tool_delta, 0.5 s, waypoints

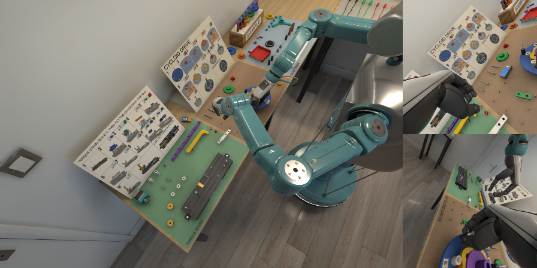R 171 843 606, -4 100 1, -87 -3 -49, 4, tips 15 37 124, 24 55 125, 7 55 125. L -7 773 510, 0 100 -1, 63 0 -78, 16, tips 15 -31 125, 24 -63 126, 7 -63 126. Base. Camera 916, -11 87 47, 99 13 0

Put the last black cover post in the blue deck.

R500500502500500500496t500501499i499500500m500499500 Lt500501500i500500500m500500500 B500500500
